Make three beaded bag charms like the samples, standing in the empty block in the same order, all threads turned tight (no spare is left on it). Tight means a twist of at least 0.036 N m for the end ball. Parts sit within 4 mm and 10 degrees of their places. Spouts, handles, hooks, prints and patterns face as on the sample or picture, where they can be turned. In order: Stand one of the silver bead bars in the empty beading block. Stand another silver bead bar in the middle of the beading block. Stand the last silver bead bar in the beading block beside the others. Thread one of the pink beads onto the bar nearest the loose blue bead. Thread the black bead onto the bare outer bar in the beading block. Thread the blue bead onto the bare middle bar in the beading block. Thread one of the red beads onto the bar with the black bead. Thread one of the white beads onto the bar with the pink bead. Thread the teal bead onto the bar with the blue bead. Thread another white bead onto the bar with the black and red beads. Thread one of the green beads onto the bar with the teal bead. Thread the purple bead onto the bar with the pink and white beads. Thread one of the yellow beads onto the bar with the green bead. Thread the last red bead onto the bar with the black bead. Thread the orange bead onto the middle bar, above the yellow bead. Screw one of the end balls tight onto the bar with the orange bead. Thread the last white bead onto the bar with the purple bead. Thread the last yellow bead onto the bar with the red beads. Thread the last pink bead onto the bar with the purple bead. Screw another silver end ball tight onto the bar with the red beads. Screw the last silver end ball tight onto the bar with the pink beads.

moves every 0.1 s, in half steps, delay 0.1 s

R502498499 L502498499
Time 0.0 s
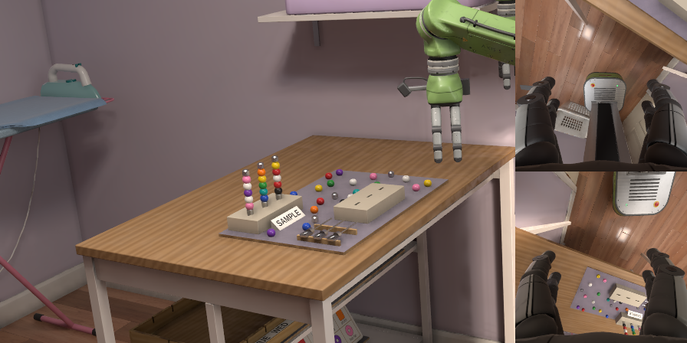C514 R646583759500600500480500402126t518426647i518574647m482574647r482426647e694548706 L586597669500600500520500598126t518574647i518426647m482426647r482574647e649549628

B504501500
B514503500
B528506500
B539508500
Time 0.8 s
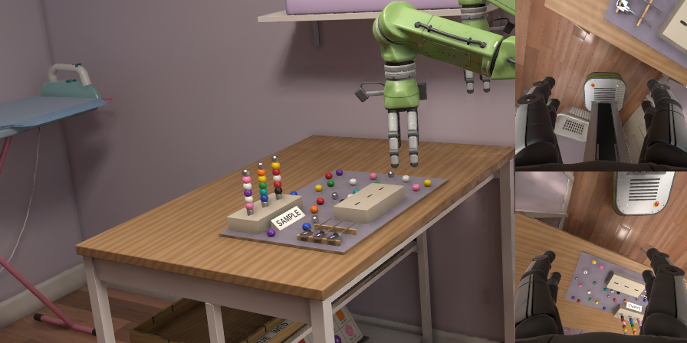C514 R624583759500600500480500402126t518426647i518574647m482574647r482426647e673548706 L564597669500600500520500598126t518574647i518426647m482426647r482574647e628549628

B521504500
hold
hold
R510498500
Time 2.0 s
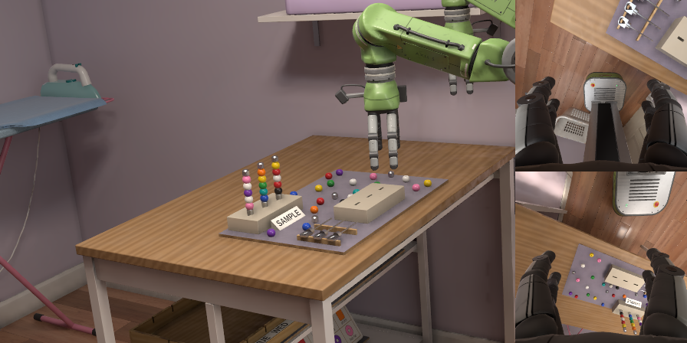C514 R615583759500600500480500402126t518426647i518574647m482574647r482426647e664548706 L555597669500600500520500598126t518574647i518426647m482426647r482574647e618549628

R456502497500486500500t500507500i500494500m500494500r500506500e482494523 L496490454500486500500
R427504488500478500500t500512500i500488500m500488500r500512500e474488529 L492484427500478500500
R411504475500474500500t500511500i500489500m500489500r500511500e468484528 L494480409500474500500
R408504460500470503500t500509499i500490499m500490499r500511499e466484524 L494478399500470500500
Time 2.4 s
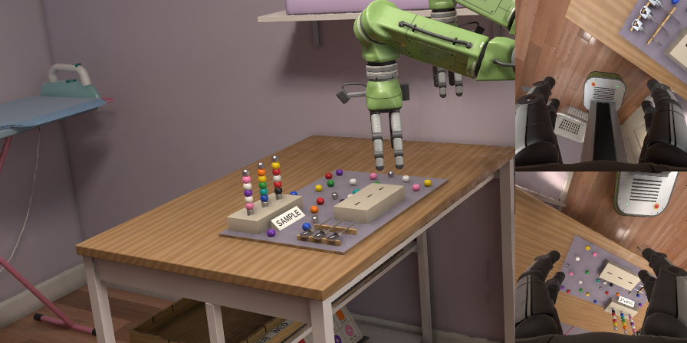C514 R604584758501600500491500400113t518435647i518565647m482565647r482435647e660546710 L554594658500600500509500600126t518574647i518426647m482426647r482574647e620549624

R409504452500470503500t500506500i500489500m500489500r500511500 L496476395500470500500
R414504446500470503500t500505500i500489500m500489500r500511500 L496474395499470498500
R416506442500468503500t500505500i500488500m500488500r500512500 L494474396499470498500
R419508438500468503500t500507500i500489500m500489500r500511500 L493476397497470500500
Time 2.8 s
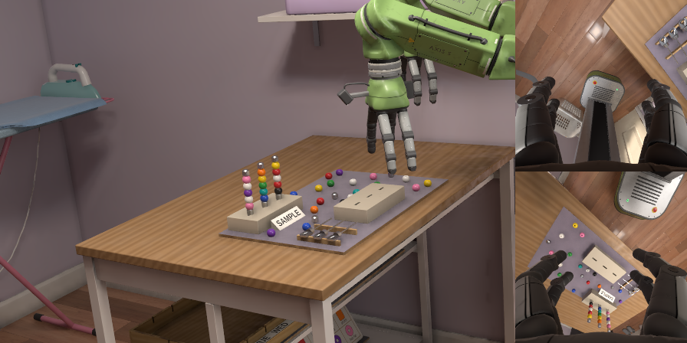C514 R585585748501600500513499401092t518444647i518552647m482552647r482448647e652544715 L552589637500600501487499599126t518574647i518426647m482426647r482574647e624548618

R417508436500468503500t500508500i500489500m500489500r500511500 L494476396497468500500
R421508434498470504500t500508500i500488500m500488500r500512500 L494476396498468501500
R424508432498470504500t500509500i500488500m500488500r500512500 L494476396498470501500e494472482
R427510429500468503500t500509500i500488500m500488500r500512500 L494476396499470498500e490466483
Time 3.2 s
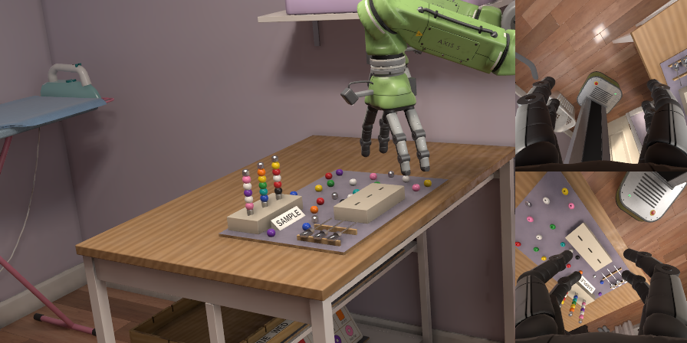C514 R567588735500600499535499406069t518453647i518538647m482538647r482462647e641545716 L551584615500600501465499594126t518574647i518426647m482426647r482574647e625545614

R428510426500468503500t500509500i500488500m500488500r500512500 L495476397499470498500e483474480
R429512425498470504500t500511500i500488500m500488500r500512500 L495476397497470500500e479476478
R430514427498470504500t500512500i500488500m500488500r500511500 L494474399497470500500e477474475
R430516427500468503500t500512500i500494500m500494500r500506500 L494474399498470501500e472474471
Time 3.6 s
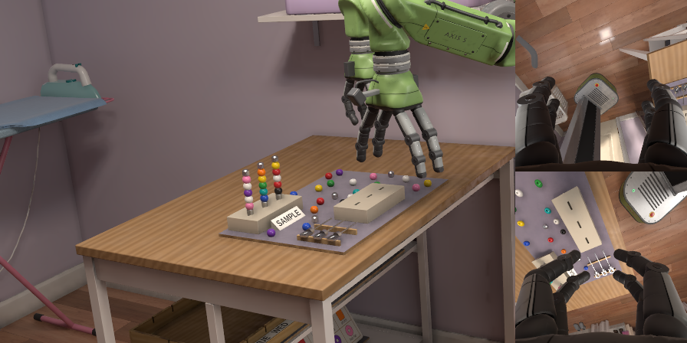C514 R552590719500600499555499417043t518466647i518524647m482524647r482476647e629544714 L549579593500600501445500584126t518574647i518426647m482426647r482574647e622539610

R432518426500468503500t500512500i500496500m500496500r500504500 L494476403498472501500
R435522426498470504500t500503499i500494498m500494498r500506498 L496480422498476501500
R441526429498470504500t500512496i500479492m500479492r500521492 L499484444498482501500
R456530445500476503500t500504500i500499500m500499500r500501500 L502492472
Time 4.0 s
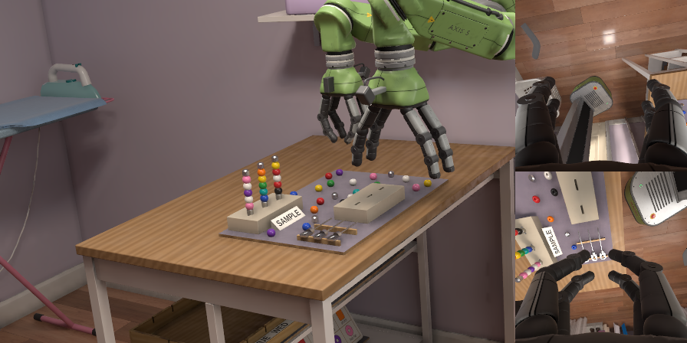C514 R537595704500600498573499431024t518477646i518517646m482517646r482483646e616542709 L547575575500600501430499572126t518574647i518426647m482426647r482574647e616535604

R474528467500482503500t500508499i500493498m500493498r500507498 L503496490
R491518487t500499502i500511504m500510504r500490504 L504496502499500498500
Rm500507502r500493502 L503496505
hold
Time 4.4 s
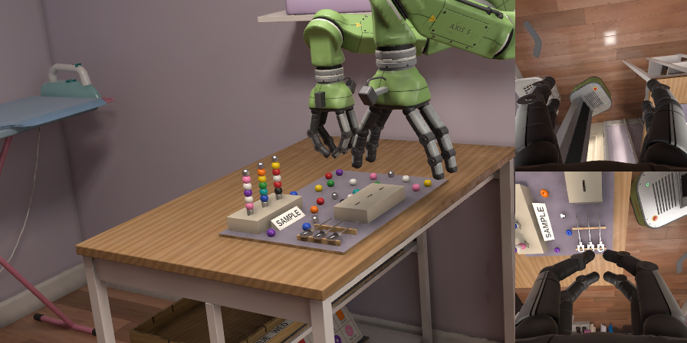C514 R532600697499600498580500440013t518483646i518513645m482512645r482487645e610540706 L547574572500600501428500570126t518574647i518426647m482426647r482574647e615534602

hold
Ri500501500
hold
hold
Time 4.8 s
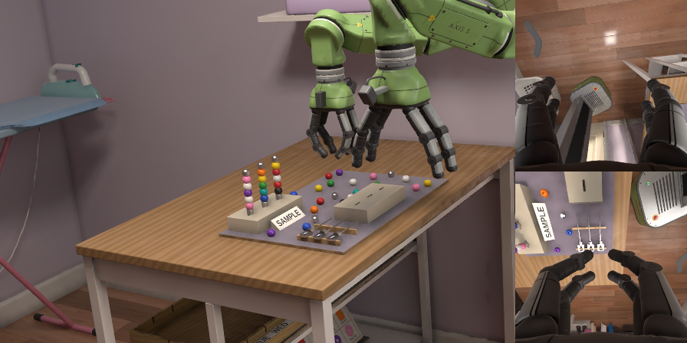C514 R532600697499600498580500440020t518482647i518518647m482518646r482482646e610540706 L547574572500600500428500570126t518574647i518426647m482426647r482574647e615534602

R502498503
hold
hold
hold
L503498500
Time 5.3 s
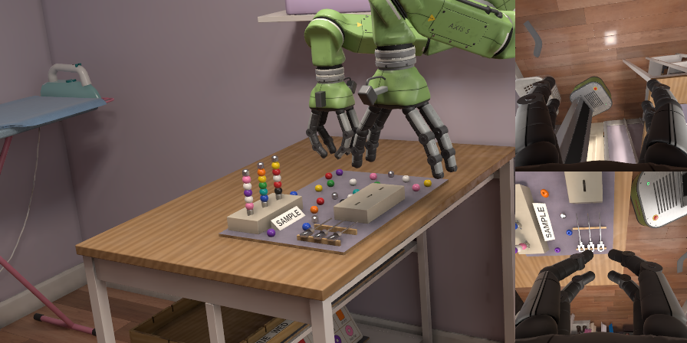C514 R532600697499600498580500440020t518482647i518518647m482518646r482482646e610540706 L547575572500600500428500570126t518574647i518426647m482426647r482574647e615534602

R503502500 L503502500
R503510500e497512500 L503510500e497514500
R501522502e497526500 L503522500e497528500
R501536502e498538501 L502536503e498540501
R501546502e498542501 L502546503e500546500
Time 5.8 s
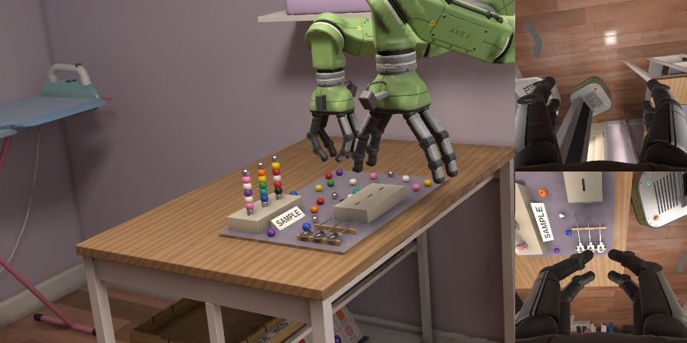C514 R532603697499600498580500440020t518482647i518518647m482518646r482482646e610543706 L547577572500600500429500570126t518574647i518426647m482426647r482574647e615537602

R503556500e500546500 L502556503e500552500
R504554502e500548500 L503552500e500552500
R504546502e498548501 L503544500e500548500
R501542502e498546501 L503542500e500546500
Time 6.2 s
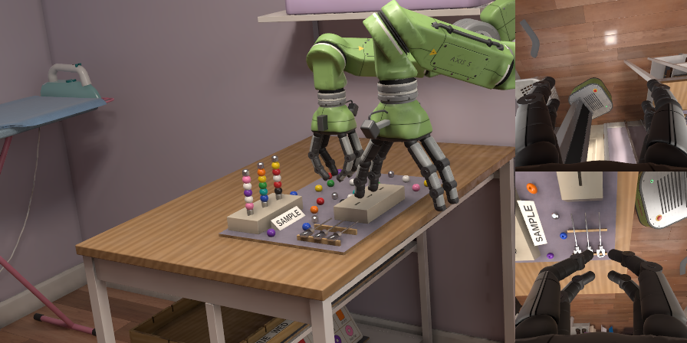C514 R532614697499600498580500440020t518482647i518518647m482518646r482482646e610553706 L547589572501600500429500570126t518574647i518426647m482426647r482574647e615547602

R501542502e497544500 L503544500e498546501
R501544502e498544501 L501544502e498546501
R503542500e498544501 L501542502e498546501
R503542500e498544501 L502542503e500546500
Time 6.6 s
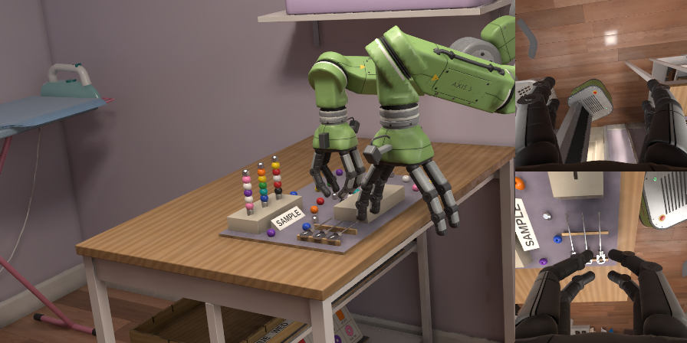C514 R532623697499600498580500440020t518482647i518518647m482518646r482482646e610563706 L547598572500600500428500570126t518574647i518426647m482426647r482574647e615557602

R503544500e498544501 L504542502e500546500
R502544503e498544501 L503542500e500544500
R502542503e498544501 L503540500e499544498
R501534502e498542501 L501534502e497540500
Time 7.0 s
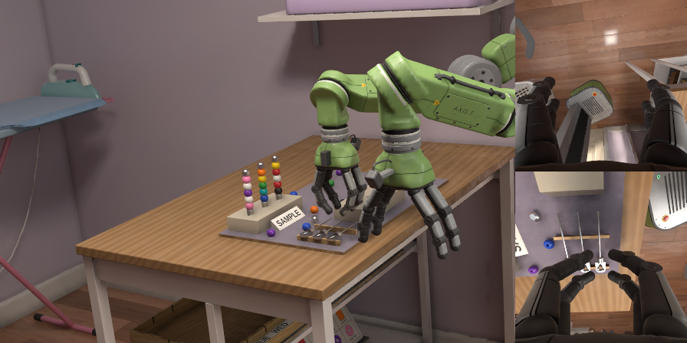C514 R532633697499600498580500440020t518482647i518518647m482518646r482482646e610572706 L547608572500600500428500570126t518574647i518426647m482426647r482574647e615566602

R503524500e497534500 L501524502e497532500
R503510500 L501510502e496518498
Le499506498
hold
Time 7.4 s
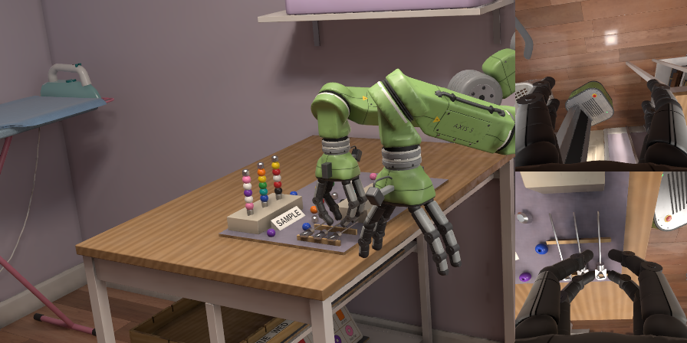C514 R532638697499600498580500440020t518482647i518518647m482518646r482482646e610579706 L547613572501600500428500570126t518574647i518426647m482426647r482574647e614573602

hold
R501500502 L503500500
hold
R500512500498498501500
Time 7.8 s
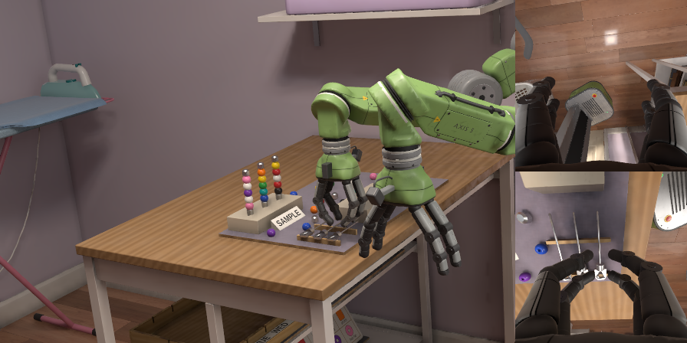C514 R532638697499600498580500440020t518482647i518518647m482518646r482482646e610579706 L547613572500600500428500570126t518574647i518426647m482426647r482574647e614573602

R500526500498496501500t500502500i500498500m500499500r500501500
R500534500i500497499m500498499r500502499
R501534502t500505499i500492498m500493498r500507498
R501522502t500503500i500497500m500497500r500503500
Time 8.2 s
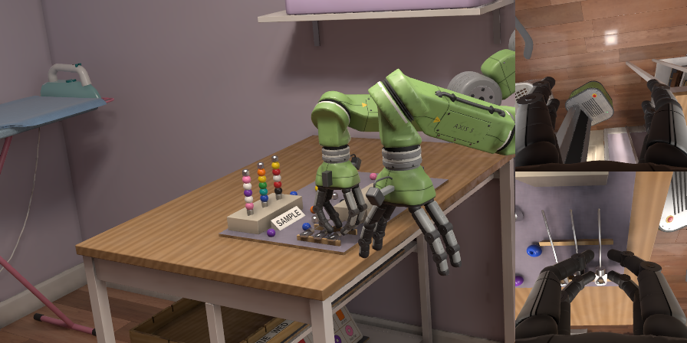C514 R531644697499600498581500441016t518484647i518516646m482517646r482483646e609580706 L547613572500600500428500570126t518574647i518426647m482426647r482574647e614573602

R503508500t500502499i500497499m500498499r500502499
Rt500504498i500495498m500494498r500506498
Rr500506498
Rt500504498i500494497m500492497r500508497
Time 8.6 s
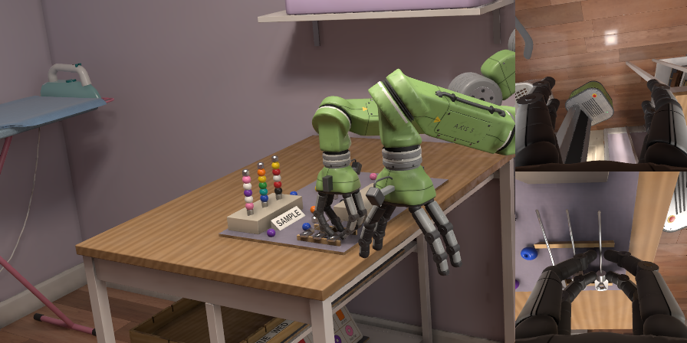C514 R531646697498600497581500441006t518488645i518511645m482514645r482486645e610581706 L547613572500600500428500570126t518574647i518426647m482426647r482574647e614573602

Rt500503499i500496498m500492497r500508497
hold
hold
Rm500492497
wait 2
R501494502i500498500m500493498
R501488502t500499500i500499500m500494498r500506498
R501480502i500500501m500495498
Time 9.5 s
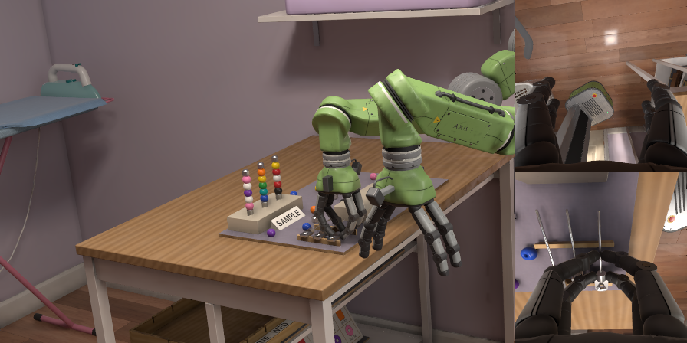C514 R531645697498600497581500441001t518491644i518508643m482514645r482486645e610581706 L547613572501600500428500570126t518574647i518426647m482426647r482574647e614573602

R503474500i500501500r500505498
R503468500t500499501m500496499r500504499
R501470502i500501500
R501476502t500499501
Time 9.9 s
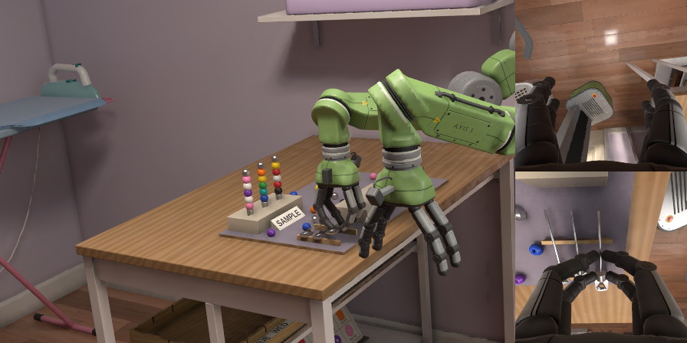C514 R531641697498600498581500441002t518490644i518508644m482514645r482486645e610580706 L547613572501600500428500570126t518574647i518426647m482426647r482574647e614573602

R501486502i500501501
Rt500499500m500496499
Rr500504499
hold
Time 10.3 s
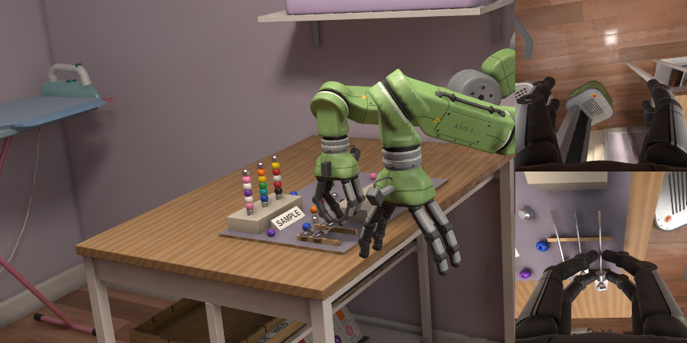C514 R531638697498600498581500441004t518489645i518509644m482514646r482486646e609579706 L547613572501600500428500570126t518574647i518426647m482426647r482574647e614573602

R504496502
R506478508503498500500
R510460515508494501500
R523444535523482505500
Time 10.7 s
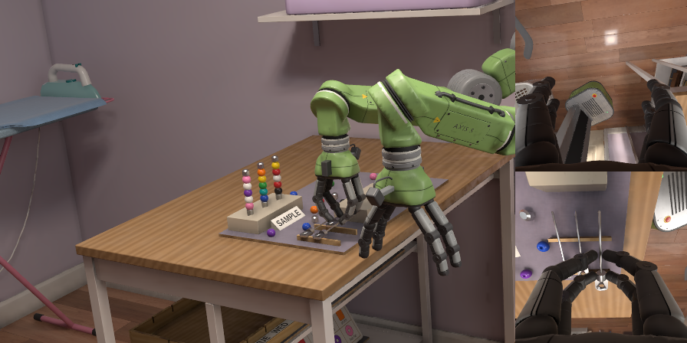C514 R532636698498600498581500441005t518488645i518510645m482514646r482486646e610579706 L547613572501600500428500570126t518574647i518426647m482426647r482574647e614573602

R537440555542470507500
R542448561557460508500
R543460560566454509500
R543470563570450509500
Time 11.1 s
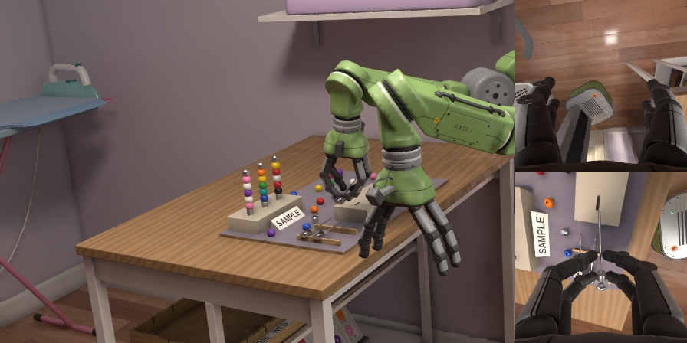C514 R537625708491597523590518460005t518488645i518510645m482514646r482486646e618579704 L547613572501600500428500570126t518574647i518426647m482426647r482574647e614573602

R544476565573450509500
R543482567573450512500
R545486569573450512500
R546492571571450510500
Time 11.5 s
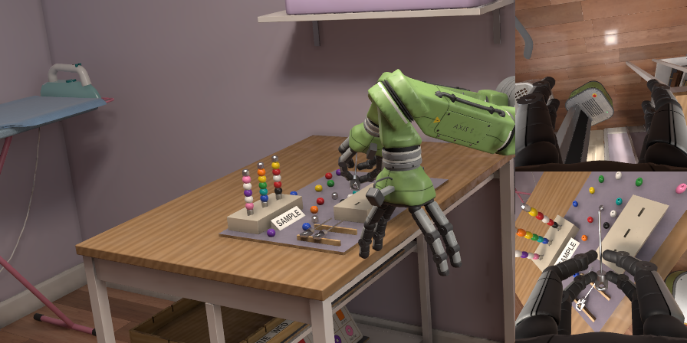C514 R545619722469574560594533508005t518488645i518510645m482514646r482486646e638586704 L547613572501600501428500570126t518574647i518426647m482426647r482574647e614573602

R547494572573450512500
R545500573573450512500
R546506575573450512500
R550516580565454512500
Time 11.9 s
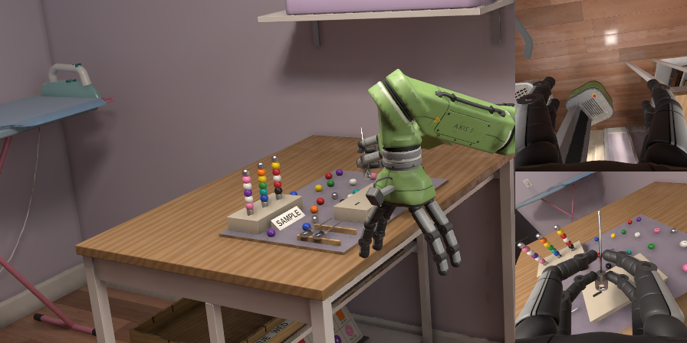C514 R554616738441535572580523555005t518488645i518510645m482514646r482486646e666592712 L547613572501600500428500570126t518574647i518426647m482426647r482574647e614573602

R550532577554460510500
R538546554534474503500
R523550528517486500500
R510530510
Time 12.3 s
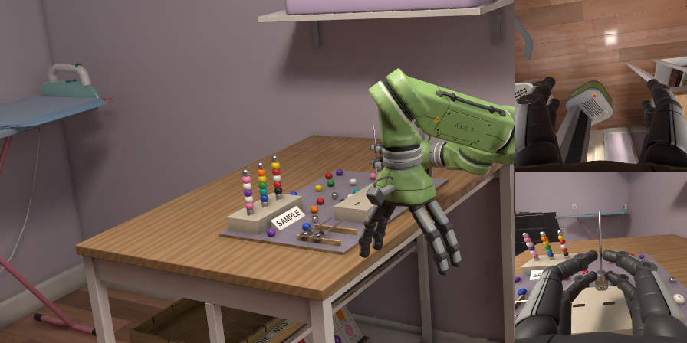C514 R562619751422507562562503578005t518488645i518510645m482514646r482486646e685593709 L547613572500600500428500570126t518574647i518426647m482426647r482574647e614573602

hold
hold
hold
hold
R501500502
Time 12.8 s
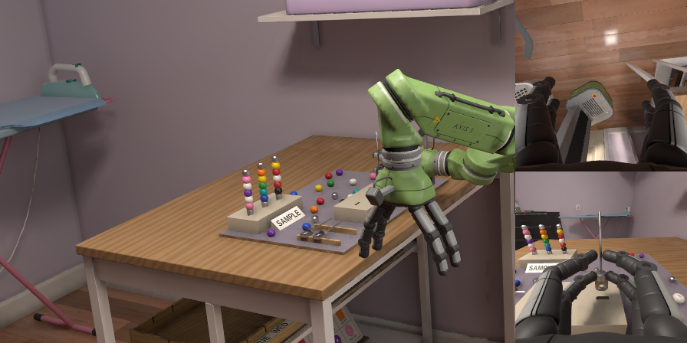C514 R563624753420504559559500580005t518488645i518510645m482514646r482486646e685594707 L547613572501600500428500570126t518574647i518426647m482426647r482574647e614573602

R501500502
hold
R503508500499500498500
R504520502497500495500
R502522503
R501518502
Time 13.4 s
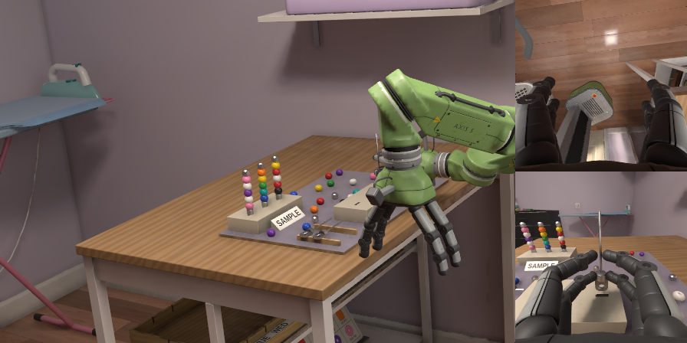C514 R563627753420506559559500580005t518488645i518510645m482514646r482486646e685595707 L547613572501600500428500570126t518574647i518426647m482426647r482574647e614573602

R501520502
R503524500
R503526500
R502528499
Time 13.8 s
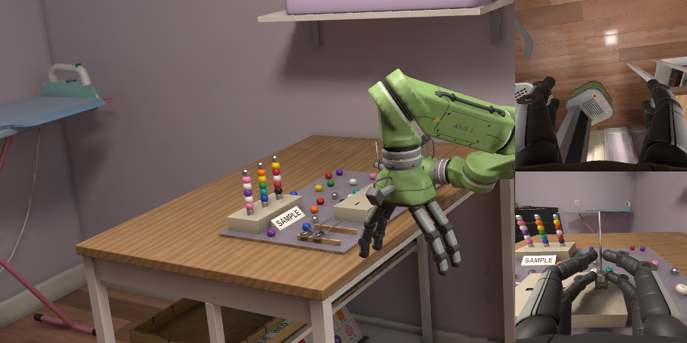C514 R563631754420506559560500580005t518488645i518510645m482514646r482486646e683596707 L547613572500600500428500570126t518574647i518426647m482426647r482574647e614573602

R502520499
hold
hold
hold
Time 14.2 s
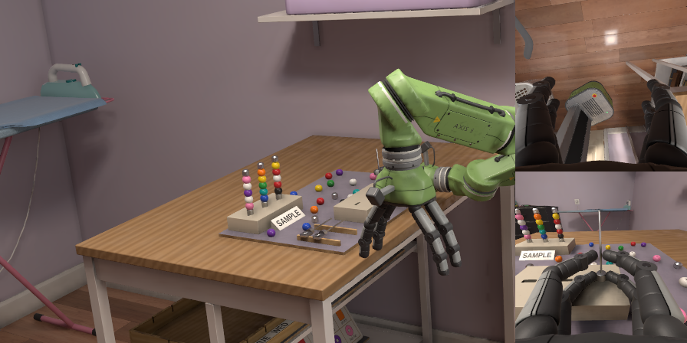C514 R563635753420506559559500580005t518488645i518510645m482514646r482486646e682597707 L547613572500600500428500570126t518574647i518426647m482426647r482574647e614573602

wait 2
Rt500498500i500503500m500499499r500501499
Rt500495501i500507501m500503500r500498500
Rt500493502i500509502m500505501r500495501
Rm500505501r500495501
Rm500504501r500495501
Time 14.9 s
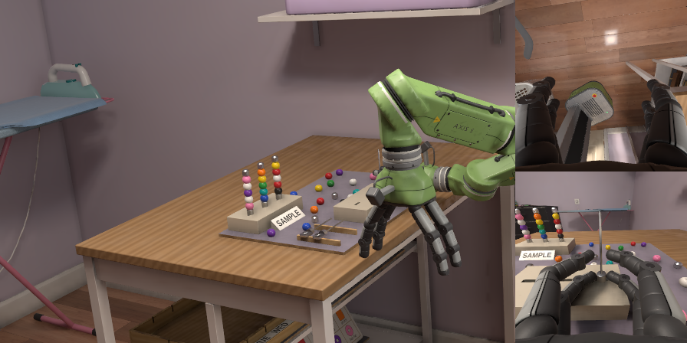C514 R563635753420506559560500580015t518484646i518515645m482516646r482484646e682597707 L547613572501600500428500570126t518574647i518426647m482426647r482574647e614573602

R504498499m500502500r500496501
R513488493497502500500i500501500
R518474480494506499500r500499500
R504456460483516500500r500501500
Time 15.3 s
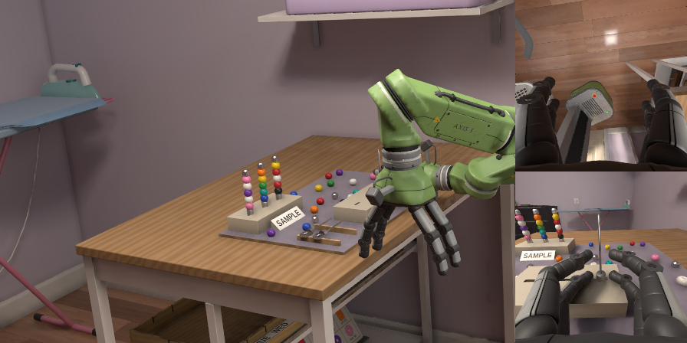C514 R565634752421508560560501580022t518481647i518519646m482519647r482479647e683596708 L547613572501600500428500570126t518574647i518426647m482426647r482574647e614573602

R482446441466526497500
R463456431448538493500
R449472426435546488500
R440482427429550487500
